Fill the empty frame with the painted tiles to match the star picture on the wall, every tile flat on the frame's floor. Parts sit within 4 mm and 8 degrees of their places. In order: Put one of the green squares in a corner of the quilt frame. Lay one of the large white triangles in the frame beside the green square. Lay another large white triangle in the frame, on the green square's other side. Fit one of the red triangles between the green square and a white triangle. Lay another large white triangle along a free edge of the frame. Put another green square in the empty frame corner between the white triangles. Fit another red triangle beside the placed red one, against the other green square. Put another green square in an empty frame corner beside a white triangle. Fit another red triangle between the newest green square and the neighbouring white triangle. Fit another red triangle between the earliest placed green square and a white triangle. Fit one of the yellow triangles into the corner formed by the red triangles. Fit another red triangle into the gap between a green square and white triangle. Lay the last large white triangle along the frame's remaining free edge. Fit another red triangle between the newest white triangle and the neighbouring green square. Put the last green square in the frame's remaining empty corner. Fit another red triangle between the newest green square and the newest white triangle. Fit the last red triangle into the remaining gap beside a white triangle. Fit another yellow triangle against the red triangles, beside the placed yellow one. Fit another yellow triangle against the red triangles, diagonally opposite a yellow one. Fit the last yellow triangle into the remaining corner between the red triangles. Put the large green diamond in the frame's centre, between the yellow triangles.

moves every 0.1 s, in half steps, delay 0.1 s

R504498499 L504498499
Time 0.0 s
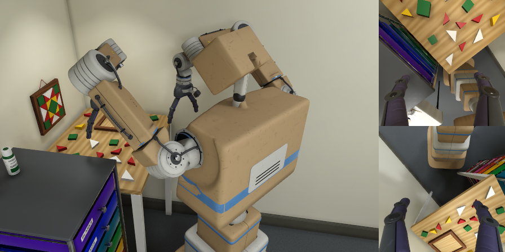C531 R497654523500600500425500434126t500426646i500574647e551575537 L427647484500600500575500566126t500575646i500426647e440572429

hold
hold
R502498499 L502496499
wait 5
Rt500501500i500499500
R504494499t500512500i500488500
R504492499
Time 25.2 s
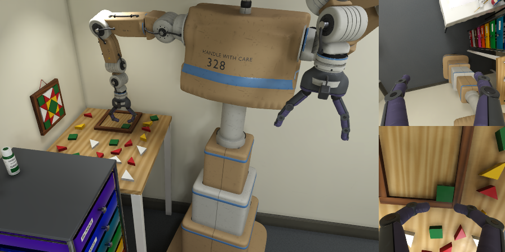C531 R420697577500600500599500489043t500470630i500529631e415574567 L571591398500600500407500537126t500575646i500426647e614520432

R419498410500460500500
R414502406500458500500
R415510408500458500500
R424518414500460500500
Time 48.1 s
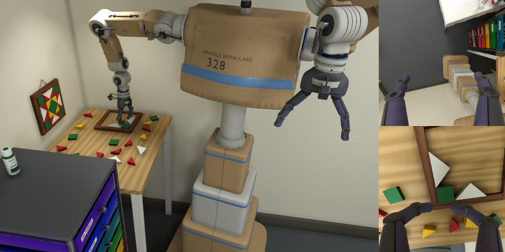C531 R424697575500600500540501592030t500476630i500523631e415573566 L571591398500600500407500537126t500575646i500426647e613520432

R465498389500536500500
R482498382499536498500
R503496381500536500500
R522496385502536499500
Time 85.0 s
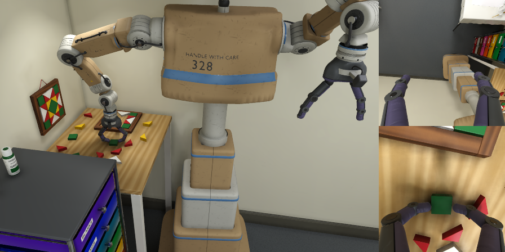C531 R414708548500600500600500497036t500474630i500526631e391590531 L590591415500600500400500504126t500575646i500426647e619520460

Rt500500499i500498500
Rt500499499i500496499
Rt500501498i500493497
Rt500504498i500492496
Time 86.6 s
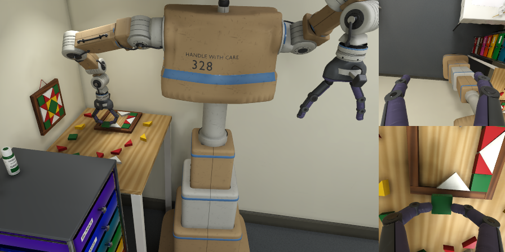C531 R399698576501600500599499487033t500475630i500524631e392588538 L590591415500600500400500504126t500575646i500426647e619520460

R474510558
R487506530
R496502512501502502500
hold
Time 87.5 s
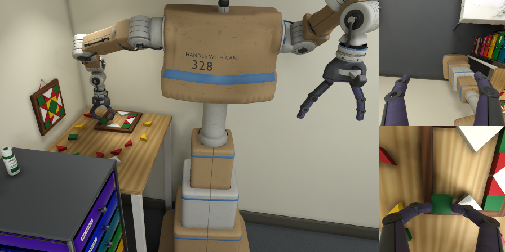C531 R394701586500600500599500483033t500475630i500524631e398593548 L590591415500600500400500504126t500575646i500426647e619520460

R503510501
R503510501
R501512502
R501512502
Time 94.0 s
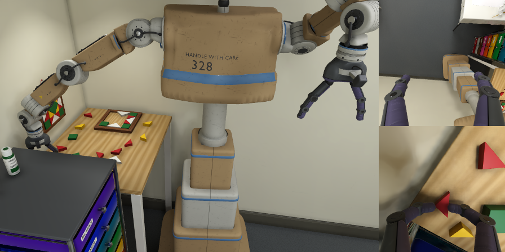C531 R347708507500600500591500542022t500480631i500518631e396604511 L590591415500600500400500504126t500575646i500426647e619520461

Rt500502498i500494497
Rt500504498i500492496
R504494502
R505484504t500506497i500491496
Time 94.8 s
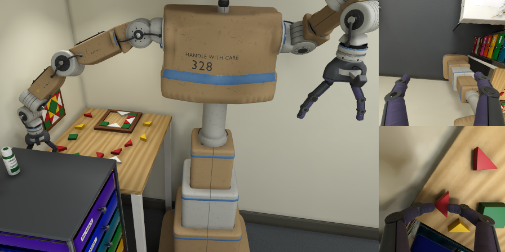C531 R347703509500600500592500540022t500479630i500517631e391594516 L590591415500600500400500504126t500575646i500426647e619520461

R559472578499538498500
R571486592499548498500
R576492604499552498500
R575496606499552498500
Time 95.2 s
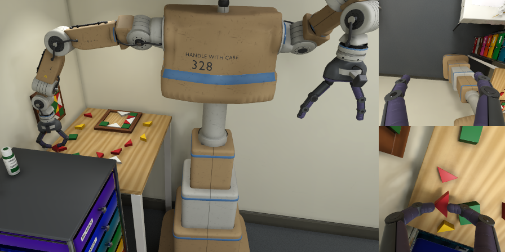C531 R358697523499600501599501516021t500479630i500517631e387577521 L590591415500600500400500504126t500575646i500426647e619520460

R573498607499552498500
R574498609497552499500
R573496603497550499500
R575496606500552500500e510530537
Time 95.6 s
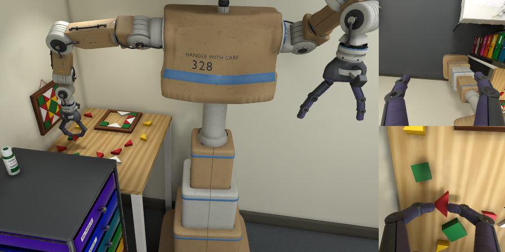C531 R372697545500600500598500479021t500479630i500517630e387577525 L590591415500600500400500504126t500575646i500426647e619520460

R572498601500550500500
R574500602500550500500
R572498606500550500500
R568504599498548501500
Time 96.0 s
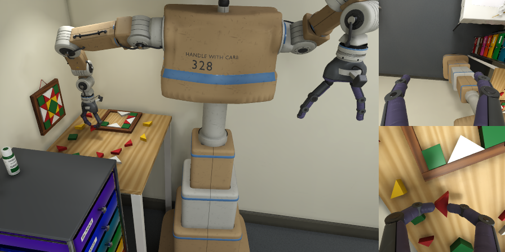C531 R388697567500600501583500444021t500479630i500517630e390583534 L590591415500600500400500504126t500575646i500426647e619520460

R564510590498544501500
R550512568500534500500
R530510542500520500500
R515506519500510500500
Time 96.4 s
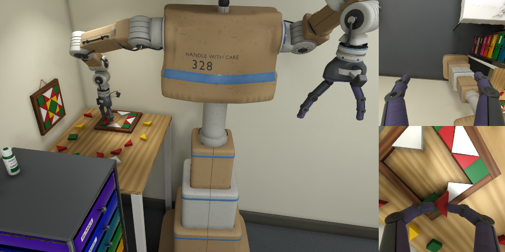C531 R400699585500600500561500421021t500479630i500517631e397590547 L590591415500600500400500504126t500575646i500426647e619520460

hold
hold
R501496502501498502500
hold
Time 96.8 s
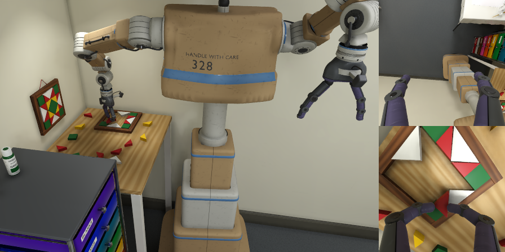C531 R402700588500600500558500418021t500479630i500517631e398592550 L590591415500600500400500504126t500575646i500426647e619520460

hold
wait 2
R500500500
R499500498
hold
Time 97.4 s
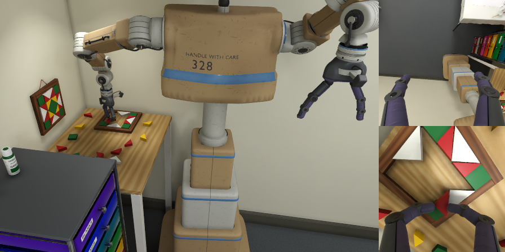C531 R402700588500600500558501419021t500479630i500517631e398592549 L590591415500600500400500504126t500575646i500426647e619520460

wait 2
R503498501
R504500499
R503502498
R503504501
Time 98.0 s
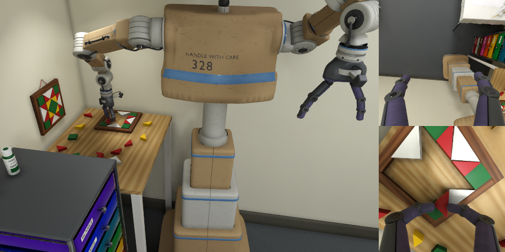C531 R402701587500600500558501419021t500479630i500517631e398592549 L590591415500600500400500504126t500575646i500426647e619520460

R501506502
R501506502
R503506501
R503508501
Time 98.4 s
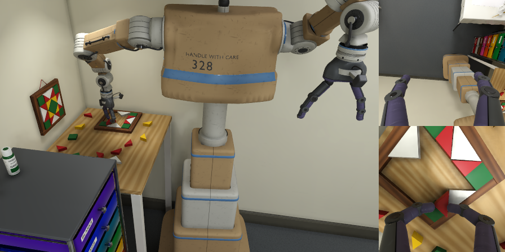C531 R402702587500600500558501419021t500479630i500517631e399593550 L590591415500600500400500504126t500575646i500426647e619520460

R500510500
R500510500
R500508500500502500500
R500504500
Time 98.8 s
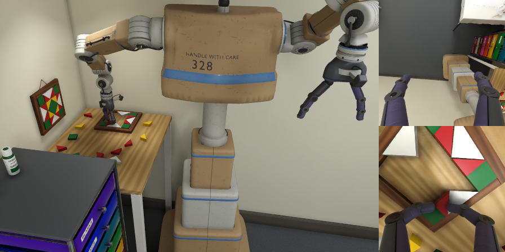C531 R402705587500600500558500419021t500479630i500517631e400594550 L590591415500600500400500504126t500575646i500426647e619520460

hold
hold
Rt500505498i500493496
Rt500502500i500498499
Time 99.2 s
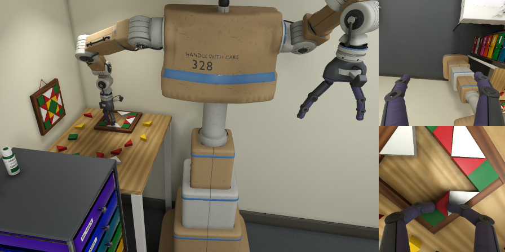C531 R401705587500600500557500418021t500479630i500517631e400594550 L590591415500600500400500504126t500575646i500426647e619520460

Rt500499500i500501500
Rt500497500i500504500
Rt500495500i500505500
Rt500497500i500505500
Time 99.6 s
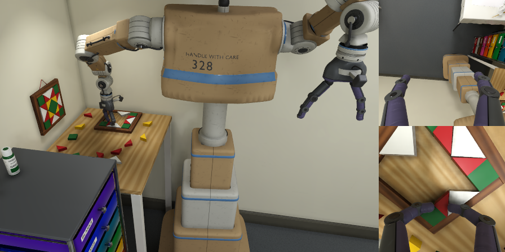C531 R401705586500600500557500418025t500477630i500519631e400594550 L590591415500600500400500504126t500575646i500426647e619520460

Rt500499500
Rt500501500i500502500
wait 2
R503496501
R503486501
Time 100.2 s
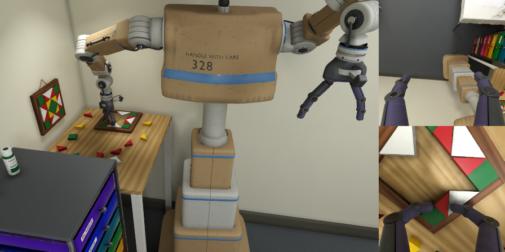C531 R401705586500600500557500418031t500476630i500523631e400594550 L590591415500600500400500504126t500575646i500426647e619520460

R500472500
R492460491500504500500
R479458475500512500500
R458472451497522499500
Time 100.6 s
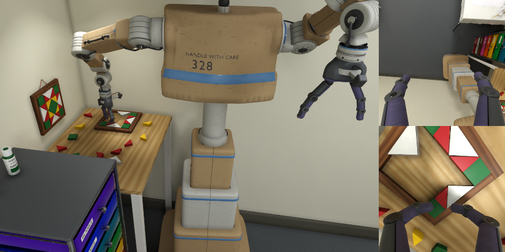C531 R400699585500600501556501417031t500476630i500523631e397591548 L590591415500600500400500504126t500575646i500426647e619520460

R438488431497532499500
R423496416500540500500
R422498410500542500500
R419498407500542500500
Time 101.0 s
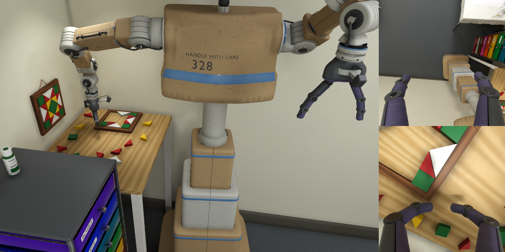C531 R386697569500600500533500406031t500476630i500523631e391584538 L590591415500600500400500504126t500575646i500426647e619520460

R419496410500542500500
R419498410500542500500
R417500406500544500500
R423510412500542500500
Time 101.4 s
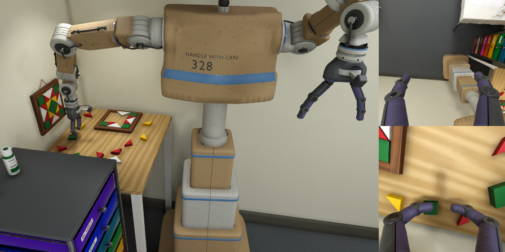C531 R369698549500600500503500400031t500476630i500523631e388579528 L590591415500600500400500504126t500575646i500426647e619520460

R430520424500536500500
R447520442500528500500
R469512463500518500500
R487504484499508503500
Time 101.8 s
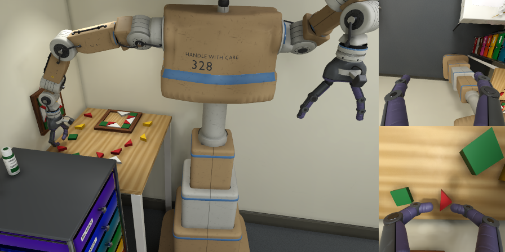C531 R356702534501600500479500402031t500476630i500523631e389583526 L590591415500600500400500504126t500575646i500426647e619520460

R498498497
hold
R504496502500500500500
R504498502
R501506502
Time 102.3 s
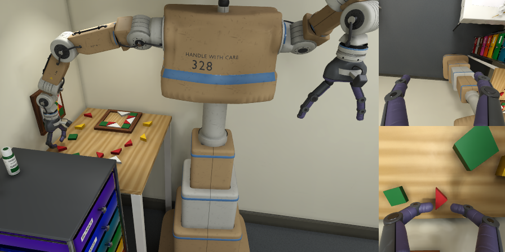C531 R354702533500600500477500403031t500476630i500523631e389585526 L590591415500600500400500504126t500575646i500426647e619520460

R501514502500498500500
R503518501
R503518501
R501514502
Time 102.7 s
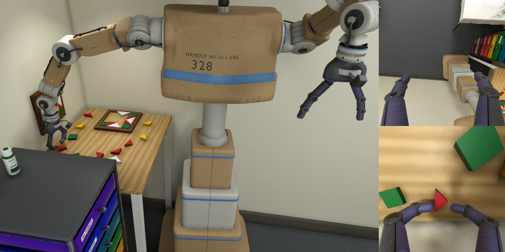C531 R354705533500600500477500403031t500476630i500523631e390589527 L590591415500600500400500504126t500575646i500426647e619520460

R502508503
hold
hold
R503496501
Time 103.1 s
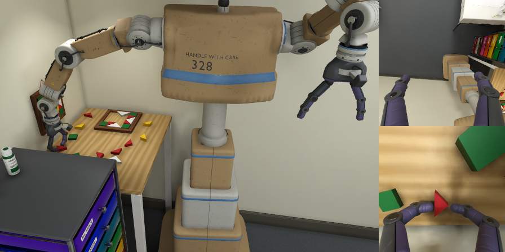C531 R354708533500600500478500403031t500476630i500523631e391592527 L590591415500600500400500504126t500575646i500426647e619520460

hold
Rt500506500i500495500
hold
Ri500495500
Rt500502500i500495500
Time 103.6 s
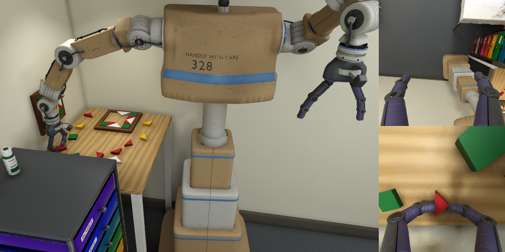C531 R354708533500600500478500403022t500481630i500519631e391592527 L590591415500600500400500504126t500575646i500426647e619520460

Rt500498499i500498499
Rt500500498i500495497
Rt500503497i500493496
Rt500505497
R501494502t500506498i500492497
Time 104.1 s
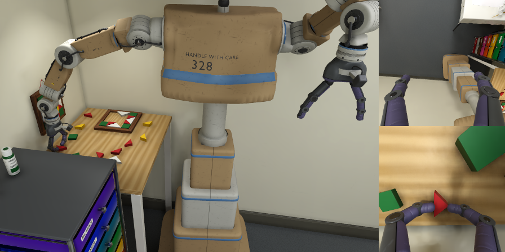C531 R354708533500600500478500403022t500479630i500518630e391592527 L590591415500600500400500504126t500575646i500426647e619520460

R501484502
R505470504500496500500
R514456510500486500500t500506497
R527450523500472500500
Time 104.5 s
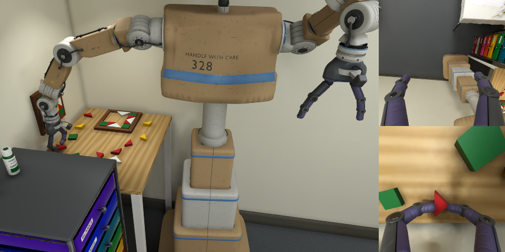C531 R354705533500600500479500402021t500480630i500518631e390588527 L590591415500600500400500504126t500575646i500426647e619520460

R550460543500446500500
R574476561499422498500
R587488574499406498500
R590494578499402498500
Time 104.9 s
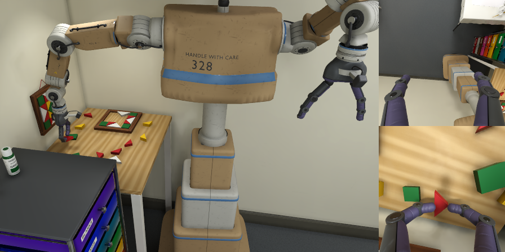C531 R364698541500600501516501401021t500480630i500518631e387578525 L590591415500600500400500504126t500575646i500426647e619520460

R593498580499398498500
R595498579499396498500
R595498579500396500500
R592498578500396500500
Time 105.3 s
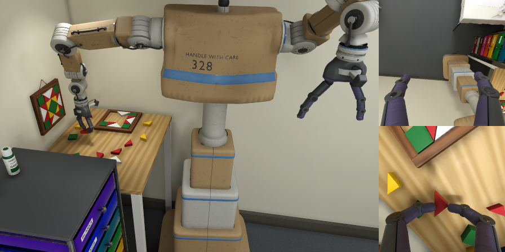C531 R383697558500600500578500438021t500480630i500518631e388579530 L590591415500600500400500504126t500575646i500426647e619520460

R596498580500396500500e520538544
R592498578499398498500
R589504573499400498500
R580510570498410501500
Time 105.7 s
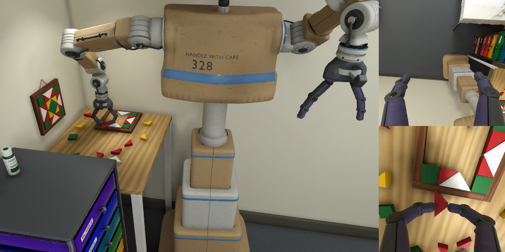C531 R403697574500600500600500508021t500480630i500518631e392587539 L590591415500600500400500504126t500575646i500426647e619520460

R563512552498432501500
R538510532500458500500
R517504515500480500500
R508500504
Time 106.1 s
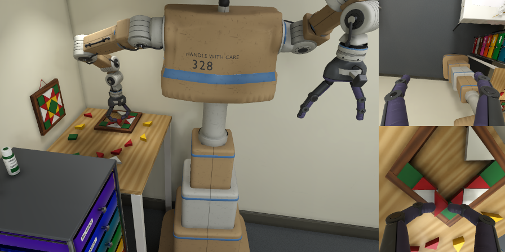C531 R415700585500600500583500555021t500480630i500518631e399594548 L590591415500600500400500504126t500575646i500426647e619520460

hold
hold
R502502503
R504506502
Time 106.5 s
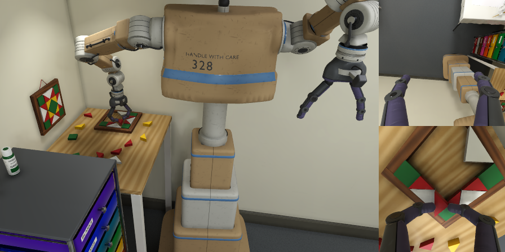C531 R416700585500600500582500558021t500480630i500518631e399594549 L590591415500600500400500504126t500575646i500426647e619520460

R504508502
R501506502
R501506502
R503508501501498502500
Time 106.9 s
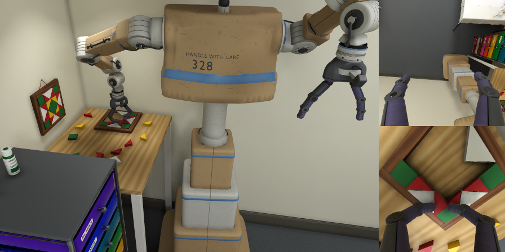C531 R416702586501600500582500557021t500480630i500518631e400596550 L590591415500600500400500504126t500575646i500426647e619520460

R504508499
R503506498500500500500
R502504496
R503504498
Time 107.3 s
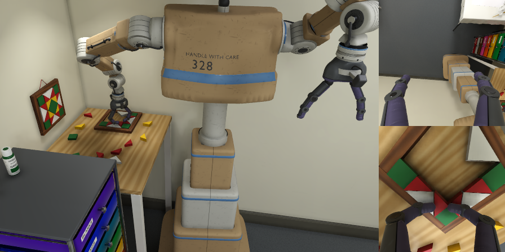C531 R416704585500600500581500558021t500480630i500518631e401597550 L590591415500600500400500504126t500575646i500426647e619520460

hold
hold
hold
Rt500503499i500495498
Rt500499500i500499500
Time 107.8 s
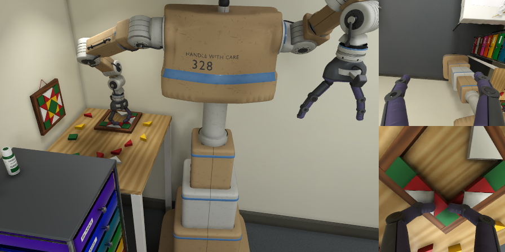C531 R416705585500600500582500558021t500480630i500518631e401597549 L590591415500600500400500504126t500575646i500426647e619520460

Rt500498500i500502500
Rt500495500i500505500
Rt500497500
Rt500498500
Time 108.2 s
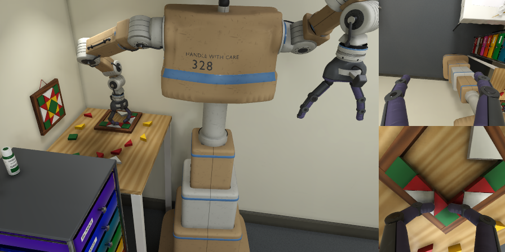C531 R416705585500600500582500558025t500478630i500519631e401597549 L590591415500600500400500504126t500575646i500426647e619520460

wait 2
Ri500501500
hold
R501490502
R501478502
R498468494500496500500
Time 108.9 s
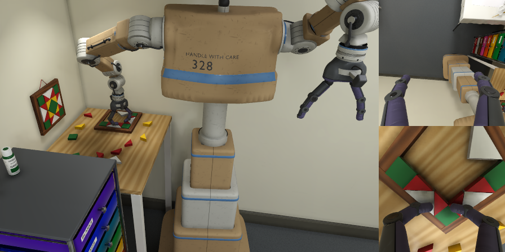C531 R416704585500600500582500558031t500476630i500523631e400597549 L590591415500600500400500504126t500575646i500426647e619520460

R490462481500490500500
R474466457500480500500
R455482429498466501500
R443494406499456498500t500501500
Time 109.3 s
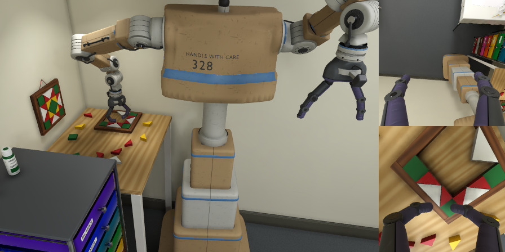C531 R414698580500600500577500564031t500476630i500523631e396591544 L590591415500600500400500504126t500575646i500426647e619520460

R435498394499450498500
R433498391500448500500
R433498391500446500500
R435496394500448500500
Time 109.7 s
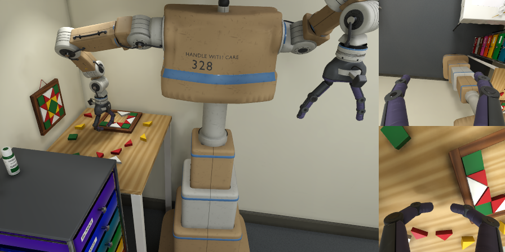C531 R400697558500600500550500587030t500477630i500523631e389582530 L590591414500600500400500504126t500575646i500426647e619520460

R433496391500446500500
R434498393500448500500
R431498388500448500500
R432496389500448500500
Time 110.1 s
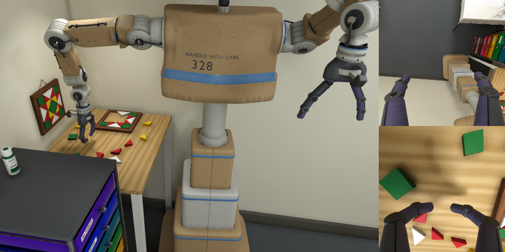C531 R386697535500600500513500599030t500477630i500523631e387573521 L590591415500600500400500504126t500575646i500426647e619520460

R433496391500446500500
R435502394500448500500
R436512399501452502500
R449516419501462502500
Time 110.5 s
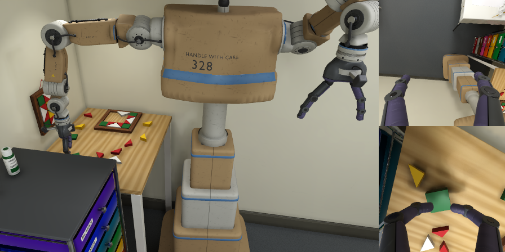C531 R372698512500600499475501597030t500477630i500523631e387573519 L590591415500600500400500504126t500575646i500426647e619519460

R469514446500474500500
R486508471500484500500
hold
hold
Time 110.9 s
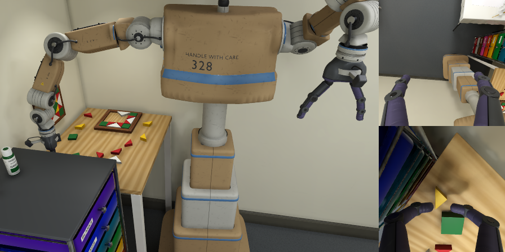C531 R364701498501600500455501589030t500477630i500523631e388583517 L590591415500600500400500504126t500575646i500426647e619519460

hold
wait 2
R502496503
hold
hold
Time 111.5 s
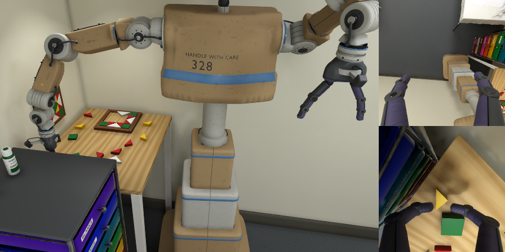C531 R364701498500600500454500589030t500477630i500523631e388583517 L590591415500600500400500504126t500575646i500426647e619519460

hold
R502506503
R502514503
R504520502
R502518503
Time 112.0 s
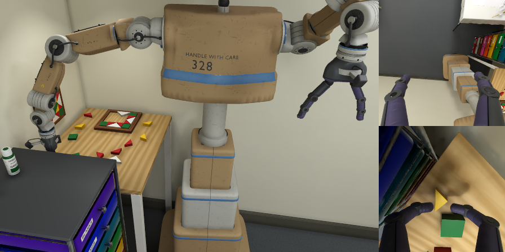C531 R364703499501600500454500589030t500477630i500523631e388585517 L590591415500600500400500504126t500575646i500426647e619519460

R502514503
R501508502
hold
hold
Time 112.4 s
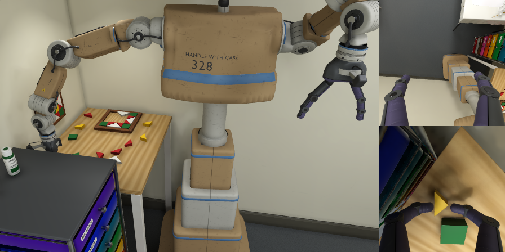C531 R364707499501600500454500589030t500477630i500523631e390589517 L590591415500600500400500504126t500575646i500426647e619519460

hold
Rt500505500i500495500
hold
Ri500495500
Rt500503500i500495500
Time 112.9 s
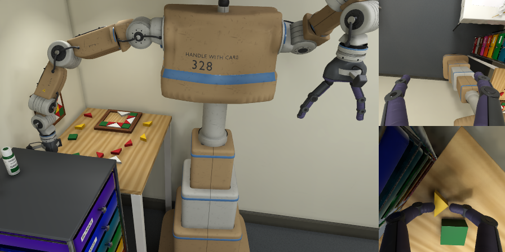C531 R364707499500600500454500589023t500480630i500520631e390589517 L590591415500600500400500504126t500575646i500426647e619519460

Rt500499499i500498499
Rt500501498i500495497
Rt500503497i500492496
hold
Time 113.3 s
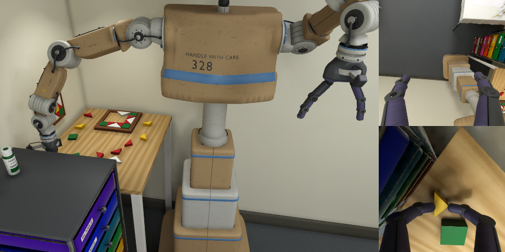C531 R364707499500600500454500589022t500480630i500518630e390589517 L590591415500600500400500504126t500575646i500426647e619519460

Rt500506497i500492496
R503484501
R503470505500502500500
R508454516501512502500
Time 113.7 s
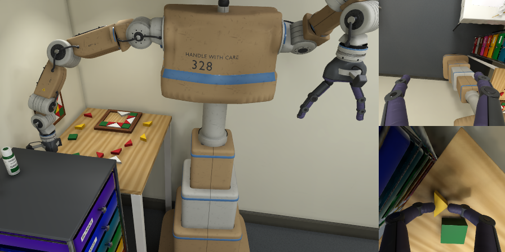C531 R364705498500600500455500589022t500480630i500518630e389589517 L590591415500600500400500504126t500575646i500426647e619520460

R517450529500526500500
R535458556500552500500
R551474581499574498500
R559486597499590498500
